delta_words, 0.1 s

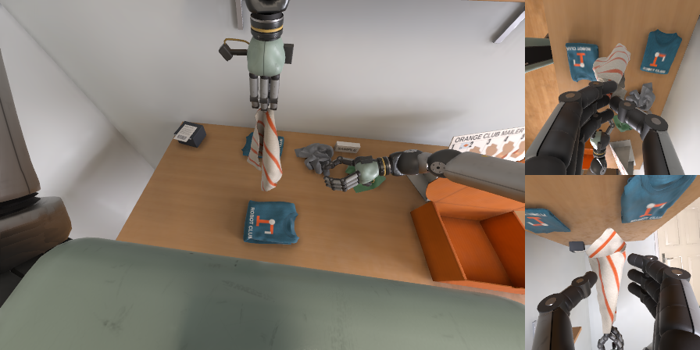R 236 523 338, -90 43 10, -12 -1 -99, 41, tips 0 -30 145, 23 29 147, 0 29 147, -23 29 147. L 8 282 402, 0 100 0, 13 0 99, 0, tips 0 5 143, 23 -3 145, 0 -11 147, -23 -4 145. Base. Head 7 57. Camera 1566, 0 84 54, 100 0 0

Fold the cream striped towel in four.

R right 0t500500500i500500500m500500500r500500500 L right 0 open 1t500495497i500500500m500508497r500499500 B500500500 E500500
